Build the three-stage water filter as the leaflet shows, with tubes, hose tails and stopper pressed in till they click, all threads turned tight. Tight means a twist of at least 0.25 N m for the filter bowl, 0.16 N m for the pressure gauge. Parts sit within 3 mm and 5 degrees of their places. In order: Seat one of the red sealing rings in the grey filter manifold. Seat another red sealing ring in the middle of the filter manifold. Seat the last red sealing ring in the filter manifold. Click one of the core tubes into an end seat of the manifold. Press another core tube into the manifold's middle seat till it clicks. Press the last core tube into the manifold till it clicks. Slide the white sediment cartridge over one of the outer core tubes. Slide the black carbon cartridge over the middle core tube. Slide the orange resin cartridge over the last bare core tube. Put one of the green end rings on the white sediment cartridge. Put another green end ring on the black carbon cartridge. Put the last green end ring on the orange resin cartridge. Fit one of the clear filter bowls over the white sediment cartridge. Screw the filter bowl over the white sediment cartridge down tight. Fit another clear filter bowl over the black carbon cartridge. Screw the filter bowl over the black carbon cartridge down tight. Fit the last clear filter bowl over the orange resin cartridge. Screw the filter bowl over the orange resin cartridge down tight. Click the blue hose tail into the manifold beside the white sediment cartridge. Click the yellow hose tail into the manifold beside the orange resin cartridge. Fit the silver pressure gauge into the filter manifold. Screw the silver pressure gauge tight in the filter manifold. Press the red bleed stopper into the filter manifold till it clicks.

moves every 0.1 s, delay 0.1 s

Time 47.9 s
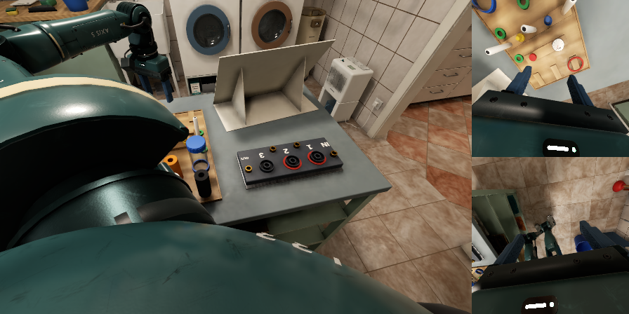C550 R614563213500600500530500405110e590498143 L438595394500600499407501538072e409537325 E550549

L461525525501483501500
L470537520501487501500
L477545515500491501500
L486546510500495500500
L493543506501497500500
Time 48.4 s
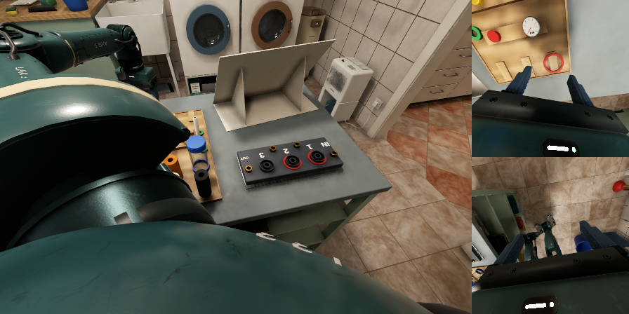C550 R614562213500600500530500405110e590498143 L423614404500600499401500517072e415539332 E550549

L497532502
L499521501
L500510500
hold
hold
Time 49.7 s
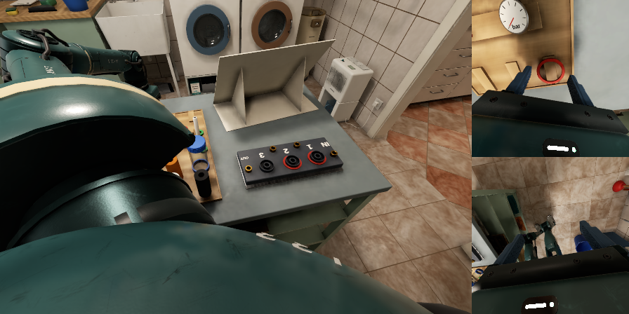C550 R614562213500600500530500405110e590498143 L422626404500600500401500516072e419541335 E550549

hold
L500502500
hold
L500500500500500500483
L500500500
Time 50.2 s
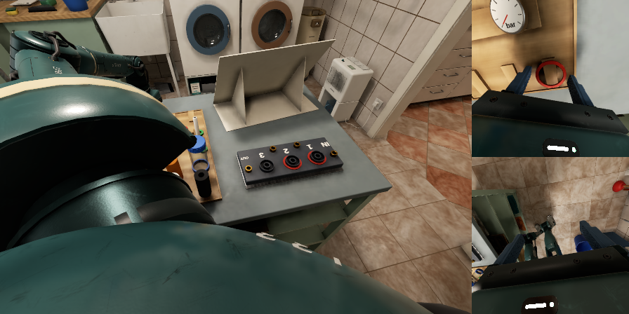C550 R614562213500600500530500405110e590498143 L422630404500600500401500516072e420542336 E550549

hold
hold
hold
hold
L500491500
L500481499
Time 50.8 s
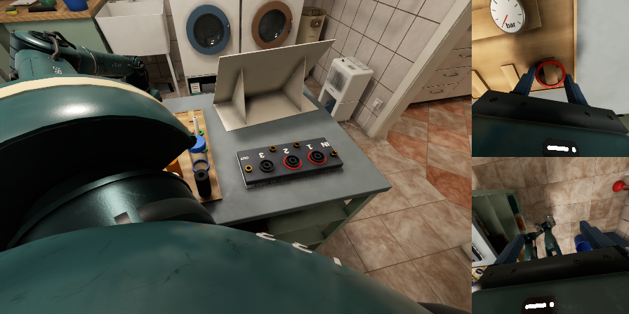C550 R614562213500600500530500405110e590498143 L422628404500600500401500516057e420542336 E550549

L502467498500501500500
L505457497500502500500
L511451494500505500500
L517450490499508500500e485497485
L525456485499512500500e488500487
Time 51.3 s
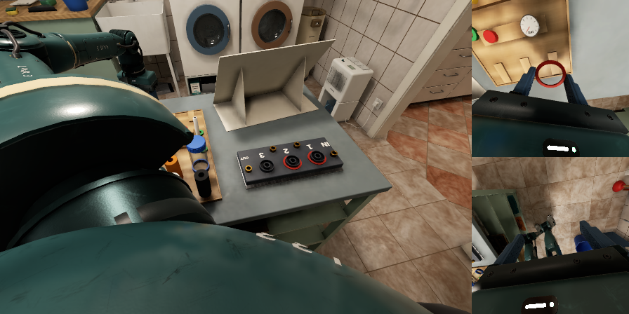C550 R614562213500600500530500405110e590498143 L425609403500600500402500521057e414539330 E550549

L533463482500515500500
L538474479500517500500
L540483477499518500500
L540492476499519500500
L540497477500519500500
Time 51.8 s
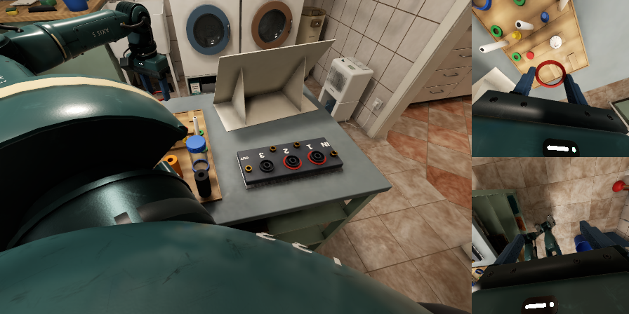C550 R614562213500600500530500405110e590498143 L443594392500600500412500548057e409538325 E550549

L541500477500519500500
L541501477499519499500e504503506
L541501477499519499500e506505508
L541501477499519500500
L541501477500519500500
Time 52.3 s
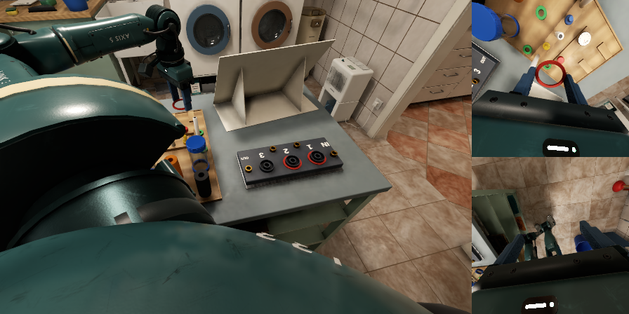C550 R614562213500600500530500405110e590498143 L466594378500600500437500577057e411539327 E550549

L541501477500519500500
L541501477499519499500
L540501476499518500500
L540501477500518500500
L541501477500519500500
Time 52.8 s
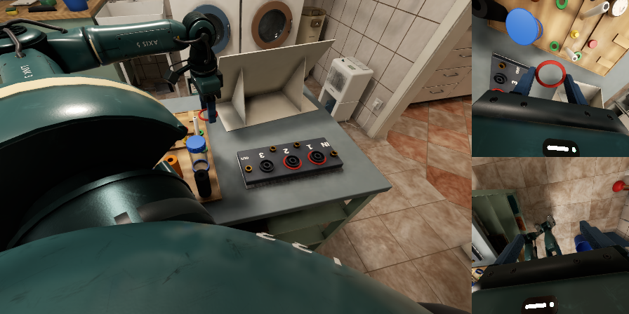C550 R614562213500600500530500405110e590498143 L488594366499600500466499594057e419539335 E550549

L541501477499519499500
L540501477499519499500
L540502477500519500500
L541504477500518500500
L541510477500518500500e536502519
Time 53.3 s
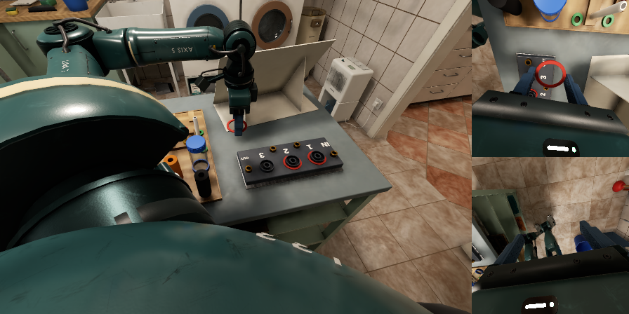C550 R614562213500600500530500405110e590498143 L507595355500600500497500600057e430541343 E550549

L540516478500518499500
L536525480500517499500
L531535481500515500500
L522540487500511500500
L512540493500506500500
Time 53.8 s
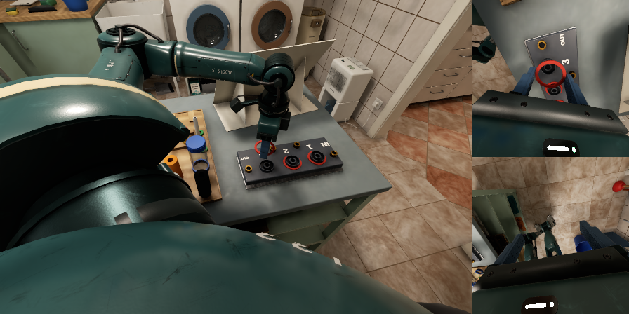C550 R614563213500600500530500405110e590498143 L526610343499600500528500596057e452546352 E550549

L505531498
L501520499
L500509500500500499500
hold
hold
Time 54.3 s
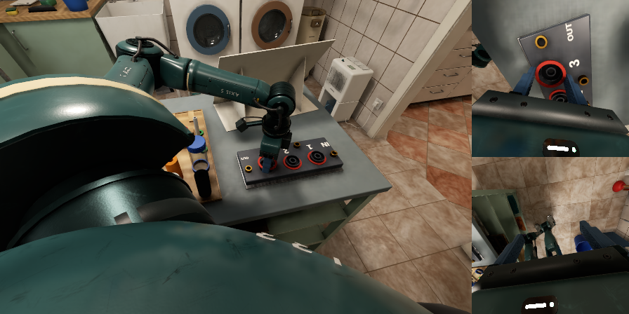C550 R614562213500600500530500405110e590498143 L527620342500600500530500595057e454550352 E550549

hold
hold
L500500500
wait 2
L500504501
L500507501
L499508501
L499506500
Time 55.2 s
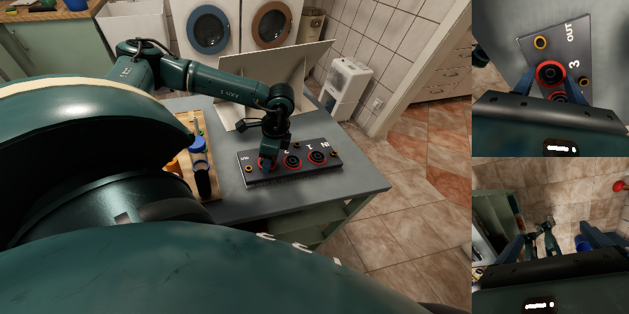C550 R614563213500600500530500405110e590498143 L527621343500600500530500595057e454550352 E550549

L500504500
L502502500
L502502500
L501502499
L501502499
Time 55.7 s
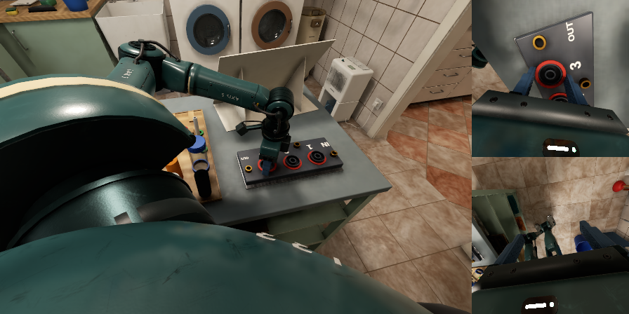C550 R614563213500600500530500405110e590498143 L528623343500600500530500595057e455551352 E550549

L501502500
L500503500
L500503500
L499503500
hold
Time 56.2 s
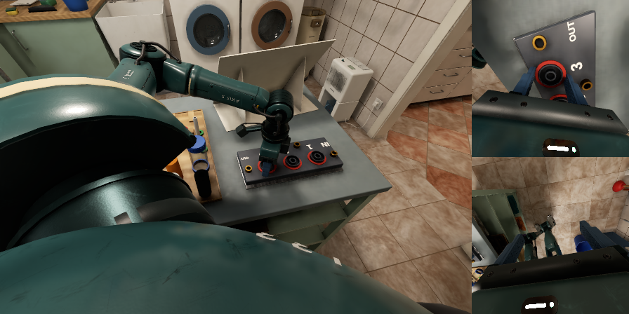C550 R614562213500600500530500405110e590498143 L528624343500600500530500595057e455551352 E550549

L500502500
L500501500
hold
hold
L500500500
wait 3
L500500500500500500515
hold
hold
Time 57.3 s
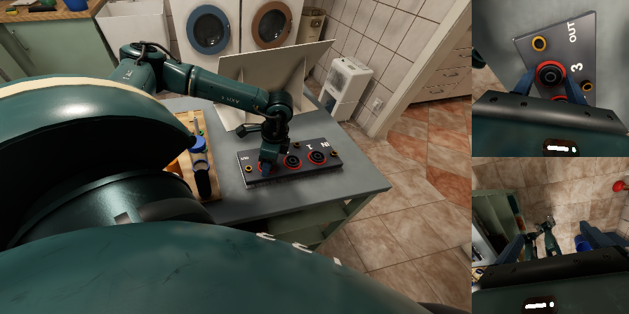C550 R614562213500600500530500405110e590498143 L528625343500600500530500595059e455551352 E550549

hold
hold
hold
L500494500
L500486500
L500478500
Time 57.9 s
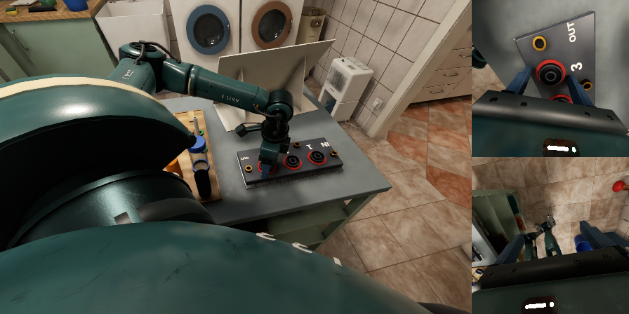C550 R614562213500600500530500405110e590498143 L528622343500600500530500595072e454551352 E550549

L500476500
L500480500
L500486500
L500493500
hold
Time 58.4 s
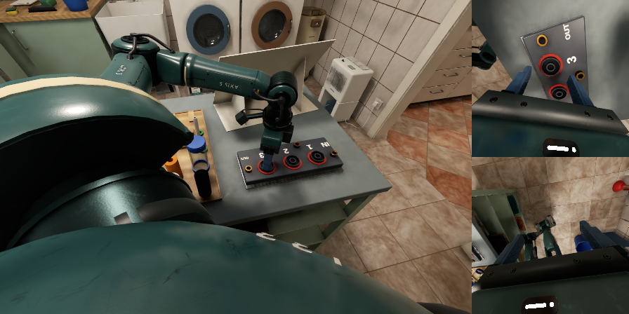C550 R614563213500600500530500405110e590498143 L527613343500600500530500595072e453548352 E550549

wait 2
B503497506
B507492517
L501500500 B512487530
B518482542
B523478552
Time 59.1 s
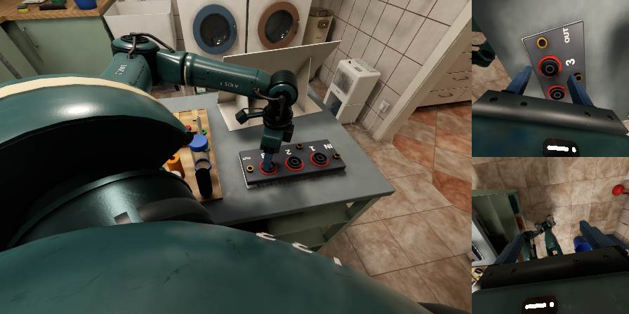C549 R614562213500600500530500405110e593498144 L528613343500600500530500595072e453548351 E550549

B527473562
B530471569
B533468575
B534467578
B535467580
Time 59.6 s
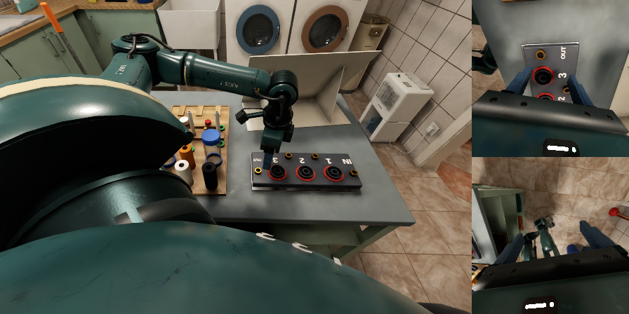C549 R614562213500600500530500405110e595498145 L528613343500600500530500595072e452548350 E550549

B535467580
B534468578
B532470573
B528473565
B524476557
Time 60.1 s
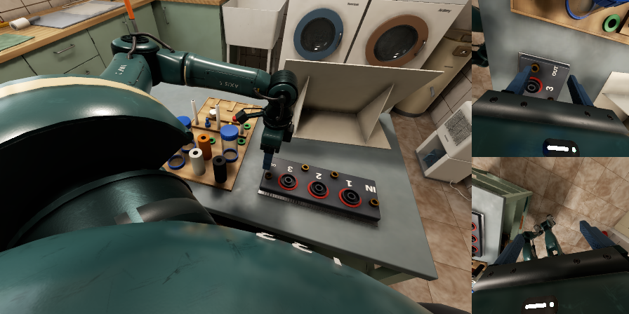C549 R614563213500600500530500405110e589498143 L527613343500600500530500595072e453548352 E550549

B520479548
B516484537
B511489525
B505495512
hold
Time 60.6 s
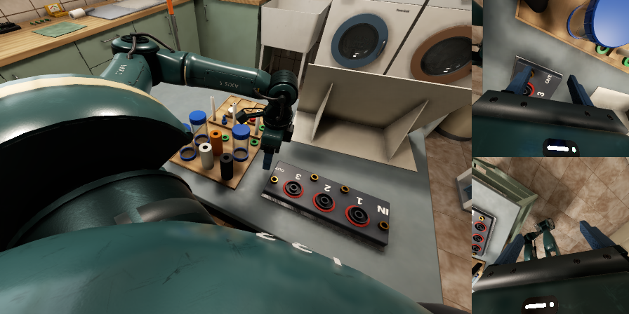C550 R614563213500600500530500405110e589498143 L527613343500600500530500595072e453548352 E550549

hold
hold
hold
L500491504500498500500
L499482511500495500490
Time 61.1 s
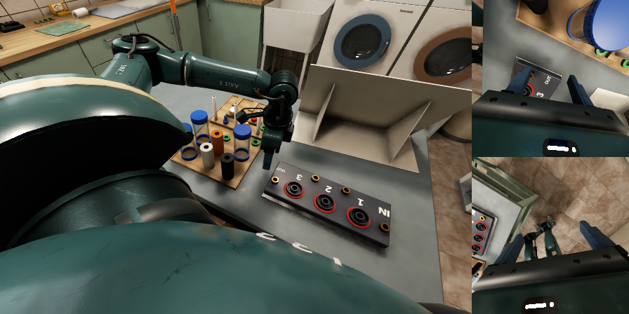C550 R614563213500600500530500405110e590498143 L527613343500600500530500595072e453548352 E550549

L497476524500490500500
L496476536500485500487
L496478543500482500500
L496481545500481500492
L495483546500480500500
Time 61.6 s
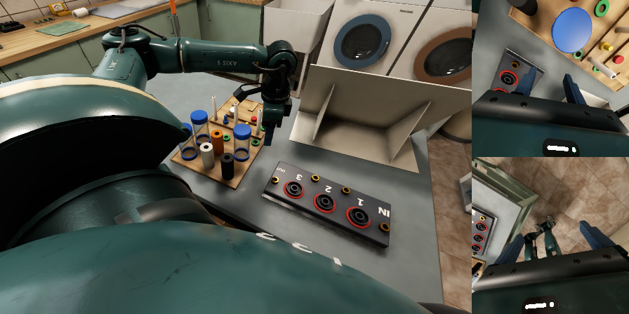C550 R614562213500600500530500405110e590498143 L526601359500600500507500600050e451544352 E550549

L495485545500480500492
L496490544500482500500
L496497540501484500500
L497504528501488500500
L499509515501493500500
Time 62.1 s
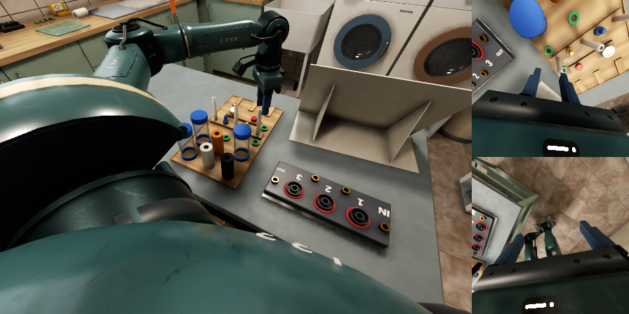C550 R614563213500600500530500405110e590498143 L524596381500600500474500597038e454543352 E550549

L500508505
L500504502
hold
hold
hold
hold
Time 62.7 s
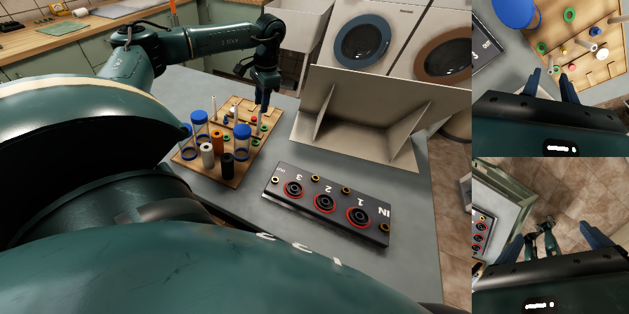C550 R614563213500600500530500405110e590498143 L524599384500600500471500596038e455544353 E550549

hold
hold
hold
L499500500
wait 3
L500507499
L500515499
